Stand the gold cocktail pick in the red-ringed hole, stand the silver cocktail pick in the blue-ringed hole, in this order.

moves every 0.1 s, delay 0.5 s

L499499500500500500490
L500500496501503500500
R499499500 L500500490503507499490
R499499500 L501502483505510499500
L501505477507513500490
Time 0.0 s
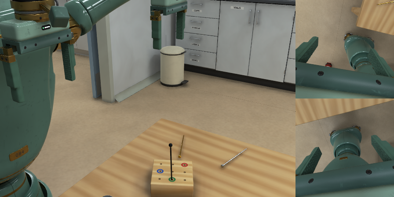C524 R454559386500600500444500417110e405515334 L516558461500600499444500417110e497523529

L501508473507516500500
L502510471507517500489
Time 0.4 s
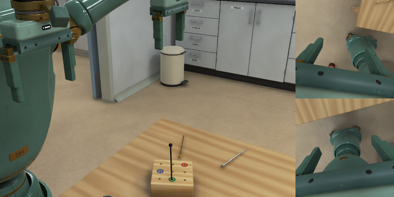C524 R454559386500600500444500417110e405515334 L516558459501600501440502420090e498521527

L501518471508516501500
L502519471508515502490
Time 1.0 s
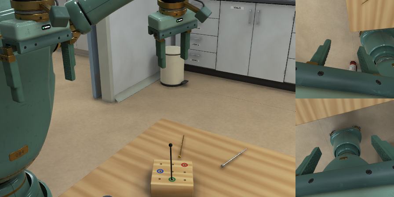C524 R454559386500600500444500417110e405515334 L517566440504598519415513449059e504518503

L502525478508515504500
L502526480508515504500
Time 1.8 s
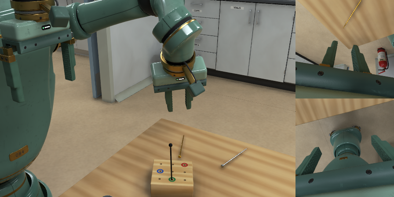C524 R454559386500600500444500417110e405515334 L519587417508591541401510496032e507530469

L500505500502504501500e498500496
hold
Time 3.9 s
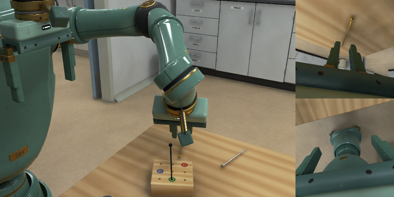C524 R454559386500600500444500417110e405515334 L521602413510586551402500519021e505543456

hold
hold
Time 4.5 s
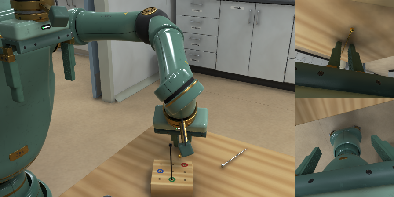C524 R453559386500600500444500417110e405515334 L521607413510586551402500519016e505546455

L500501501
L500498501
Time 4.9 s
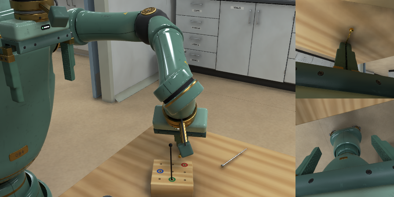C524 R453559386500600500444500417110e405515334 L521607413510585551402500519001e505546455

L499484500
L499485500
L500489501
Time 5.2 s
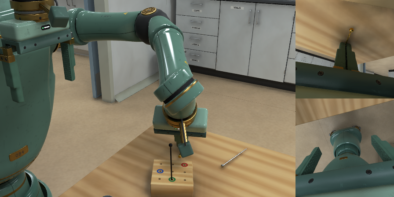C524 R454559386500600500444500417110e405515334 L521607413510585551402500519001e505546455

L500493501
hold
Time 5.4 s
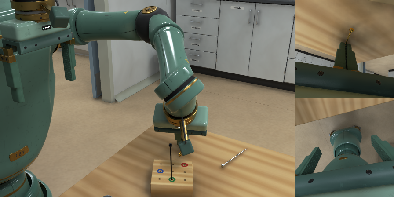C524 R454559386500600500444500417110e405515334 L521605413510586551402500519001e505545456

hold
hold
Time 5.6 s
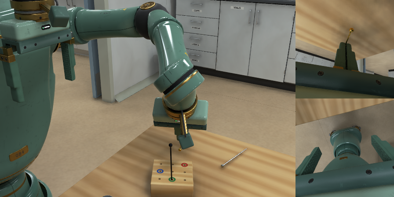C524 R454559386500600500444500417110e405515334 L521602413510586551402500519001e504543456

L500497499498503504500
L500494498496506508500
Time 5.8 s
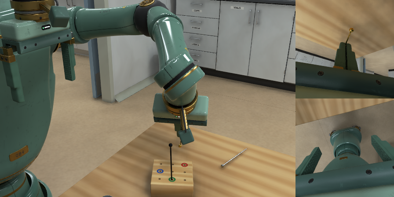C524 R454559386500600500444500417110e405515334 L521600413510586551402500519001e504541456

L500491497495507511500
L500489495494509513500
L500489494492510513500
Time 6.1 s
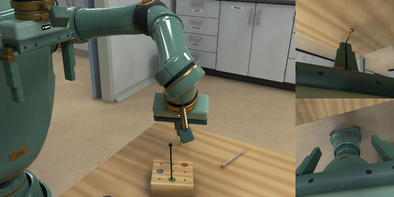C524 R454559386500600500444500417110e405515334 L521599413510586551402500519001e504540456

L500489494491510513500
L500488493491510513500
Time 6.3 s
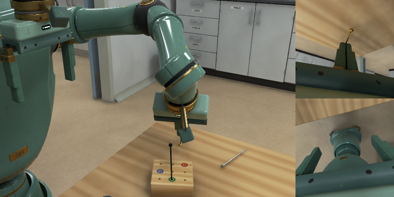C524 R454559386500600500444500417110e405515334 L521599413509586550402498521001e504541456

L500488491491510513500
L500489490490509512500
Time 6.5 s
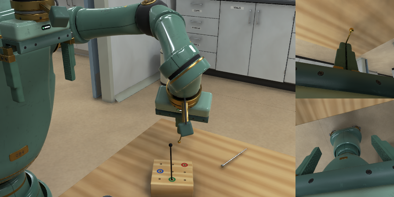C524 R454559386500600500444500417110e405515334 L521597412504589546404491527001e505541458

L499489490489509512500
L499489489488509511500
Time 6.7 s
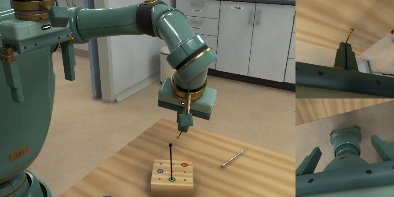C524 R454559386500600500444500417110e405515334 L521595411499591540408483535001e506541459

L499489488487508511500
L499490487487507511500
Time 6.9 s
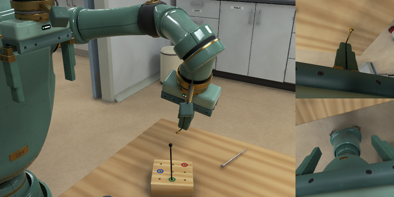C524 R454559386500600500444500417110e405515334 L521592409492594534413477543001e507542460

L499490486487507511500
L498490485486506510500
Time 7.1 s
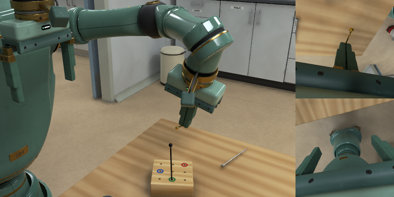C524 R454559386500600500444500417110e405515334 L521590407485595528419472551001e507543460

L498491485485505510500
L498492485485504510500
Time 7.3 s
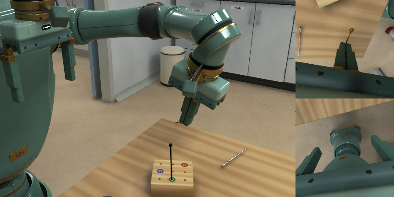C524 R454559386500600500444500417110e405515334 L521587404479596521425471560001e507544460

L498493485485503510500
L498495485484502510500
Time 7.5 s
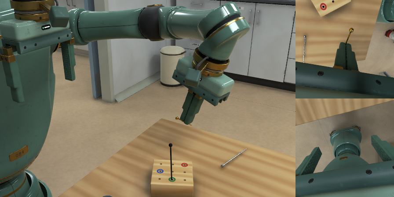C524 R454559386500600500444500417110e405515334 L521585402471595513431471567001e507545460

L498496485484501510500
L498498486484500510500
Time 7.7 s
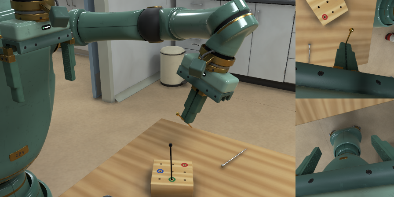C524 R454559386500600500444500417110e405515334 L521583398464593504437473573001e506546458

L498499488484499510500
L499502490484497510500e504522508
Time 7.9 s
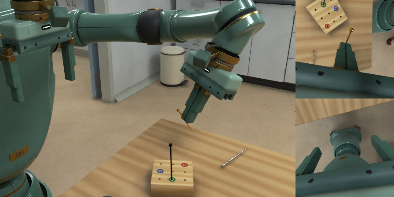C524 R454559386500600500444500417110e405515334 L521582396459591497441475577001e506547457

L499503491485496510500e502527507
L498505493487496510500
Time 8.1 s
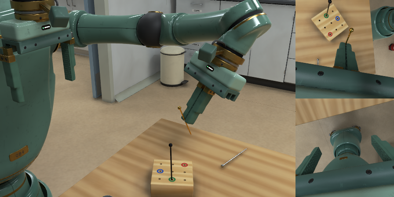C524 R454559386500600500444500417110e405515334 L520580391450585485445482581001e506549457

L498506496490496508500
L499505499492497506500e501520507
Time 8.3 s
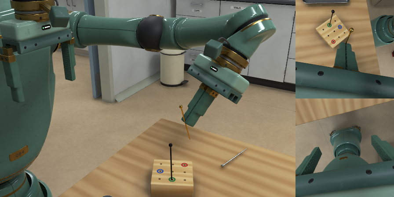C524 R454559386500600500444500417110e405515334 L520580388443579476446487583001e506552456

L499503500495498504500e499516502
L499504499498499502500
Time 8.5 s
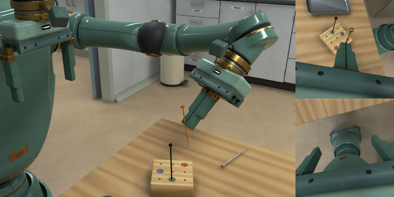C524 R454559386500600500444500417110e405515334 L520580386438571466446493584001e506556458

L499504499499500501500
hold
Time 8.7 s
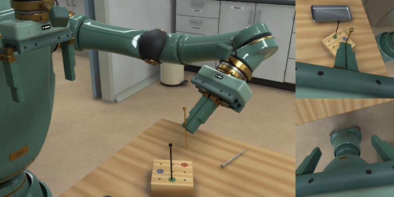C524 R454559386500600500444500417110e405515334 L519581384434562457444497583001e507562460

hold
hold
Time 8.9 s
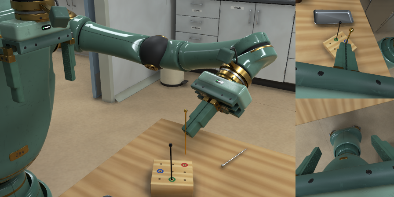C524 R454559386500600500444500417110e405515334 L520583384433556452442500581001e507566461

L499502500
L499505499
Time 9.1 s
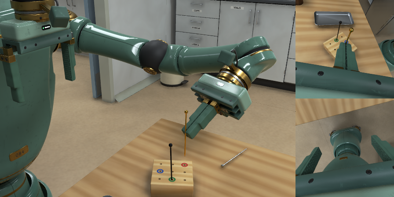C524 R454559386500600500444500417110e405515334 L519584384432554450441500581001e506568462

L499506499
L500506500
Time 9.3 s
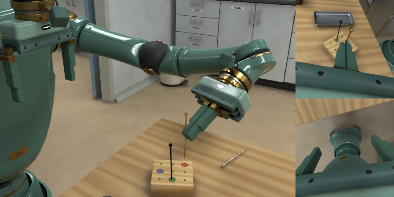C524 R454559386500600500444500417110e405515334 L519584384432553450441500581001e506569461

L500505501
L499505501
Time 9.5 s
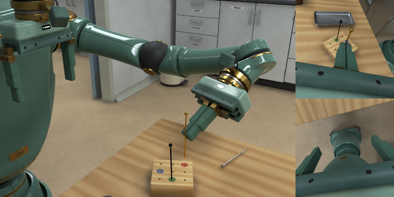C524 R454559386500600500444500417110e405515334 L519584384432553450441500581001e506569461

L499506501
L500508500
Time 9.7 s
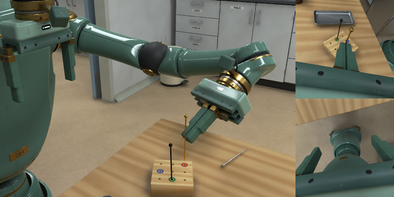C524 R454559386500600500444500417110e405515334 L519586383432553450441500581001e506569461

L500509500
L499509500
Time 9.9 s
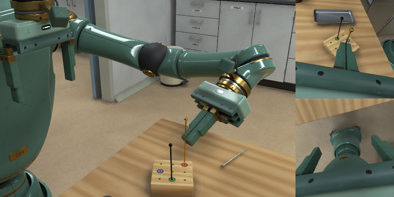C524 R454559386500600500444500417110e405515334 L519587383432553450441500581001e506570461

L499507501
L500505501
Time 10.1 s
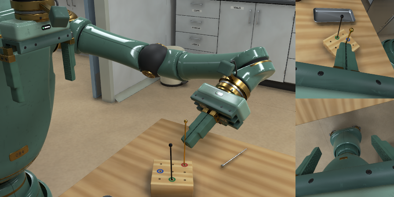C524 R454559386500600500444500417110e405515334 L519589383432553450441500581001e506571461

hold
hold
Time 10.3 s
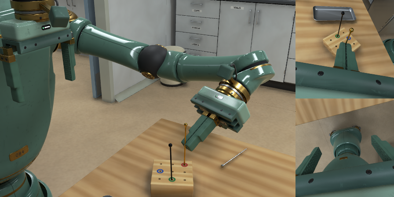C524 R454559386500600500444500417110e405515334 L519591383432553450441500581001e506571461

L499500500
hold
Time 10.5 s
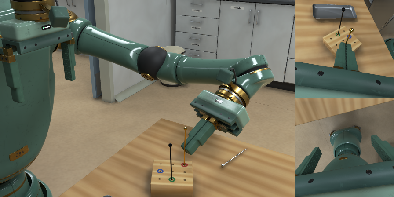C524 R454559386500600500444500417110e405515334 L519592383432553450441500581001e505572461

hold
hold
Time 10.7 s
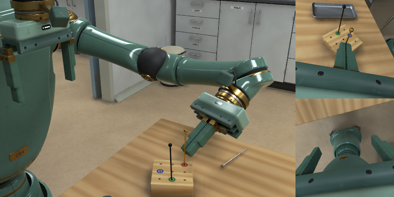C524 R454559386500600500444500417110e405515334 L519594383432553450441500581001e505573461

L500499500500500500513
hold
hold
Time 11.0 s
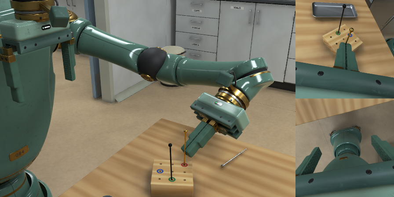C524 R454559386500600500444500417110e405515334 L519594383432553450441500581001e505573461

L499499501
hold
hold
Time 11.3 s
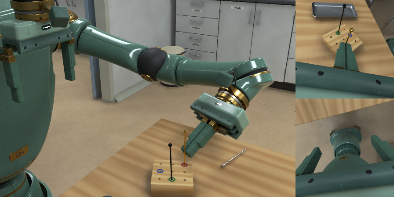C524 R454559386500600500444500417110e405515334 L519594383432553450441500581001e505573461

hold
L504494503
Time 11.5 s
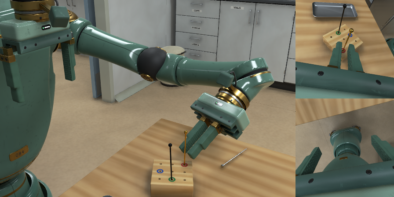C524 R454559386500600500444500417110e405515334 L519594383432553450441500581014e505573461

L509489507
L512485509502500498500
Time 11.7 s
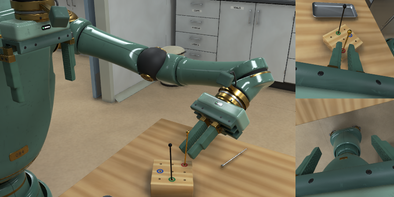C524 R454559386500600500444500417110e405515334 L519594383432553450441500581014e505573461

L513484510504500495500
L513485509508500491500
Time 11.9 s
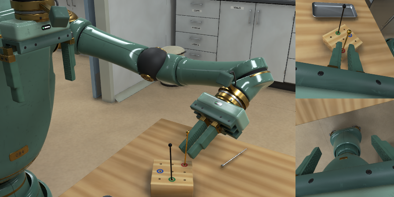C524 R454559386500600500444500417110e405515334 L519594383432553450441500581014e505573461

L512488508511500489500
L511489507512500487500
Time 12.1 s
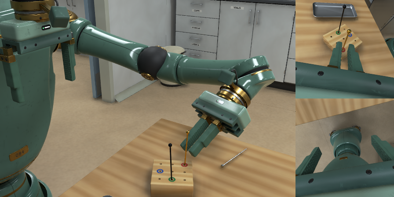C524 R454559386500600500444500417110e405515334 L521592384432553450441500581014e505572461

L511490508513499486500
L512490508513499486500
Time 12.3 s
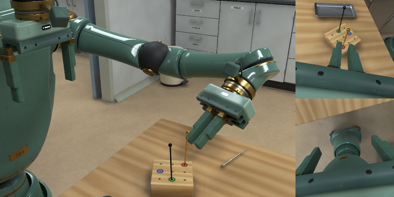C524 R454559386500600500444500417110e405515334 L524589386433556451441500581014e506569461

L512491507512500487500
L512493507512500487500
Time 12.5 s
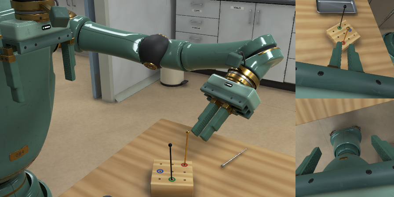C524 R454559386500600500444500417110e405515334 L527586388437564455441498581014e507564460

L512494507512499486500
L513495508512499485500
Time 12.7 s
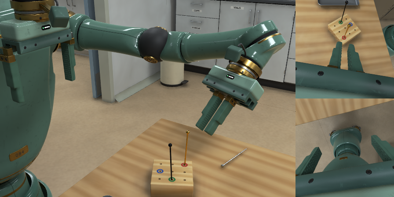C524 R454559386500600500444500417110e405515334 L528585389442571460441497581014e506559458

L512497507511499486504
L512499507511499486500
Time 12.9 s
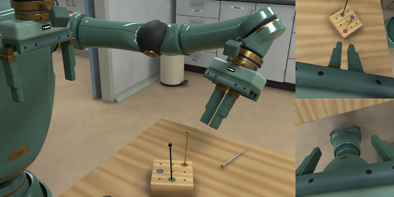C524 R454559386500600500444500417110e405515334 L532582392452582469440495580014e506554457

L512501507512499486503
L511503506511499486500
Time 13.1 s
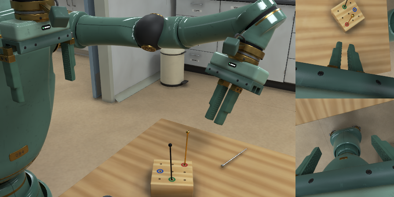C524 R454559386500600500444500417110e405515334 L534581393461589477439494579014e504550454

L510506506511499486504
L510509506511499486500
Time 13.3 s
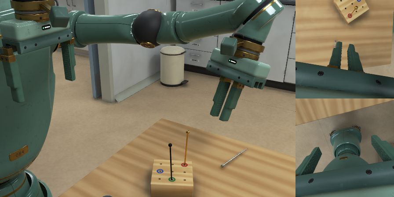C524 R454559386500600500444500417110e405515334 L537580395471594484438494578016e503547453

L509511505511499485503
L507513504511499485500
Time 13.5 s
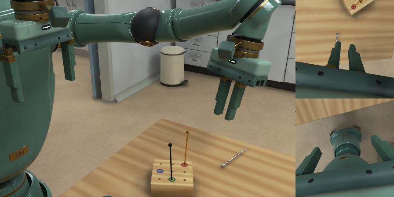C524 R454559386500600500444500417110e405515334 L540580396481598493436494577021e503545452

L506515504511499486504
L505518504510499486500
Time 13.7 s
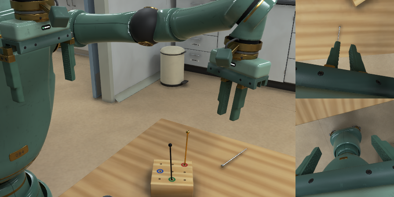C524 R454559386500600500444500417110e405515334 L543581397491600501435494576025e502545450

L504519503510500486500
L503519502509500487500e499510498
